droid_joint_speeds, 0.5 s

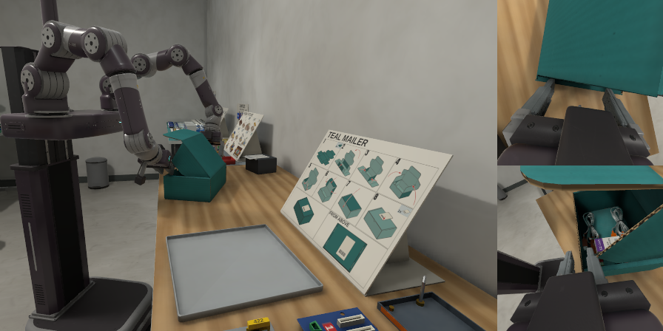R joints 15 43 42 81 -114 -60 16, 413 -100 102, -2 82 -57, 100 1 -1, 27. L joints 8 55 8 92 -134 -39 43, 492 145 93, 0 -46 -89, -100 -1 0, 94. Torso joints 787. Base. Camera 841 -1049 355, -14 96 -22, 99 15 3

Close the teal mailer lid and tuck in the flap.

[-0.08, 0.07, 0.02, -0.05, 0.09, 0.03, -0.03, 1.00, 0.00, -0.05, -0.01, 0.04, -0.02, -0.01, 0.02, 0.00, 0.000, 0.000, 0.000, 0.000]
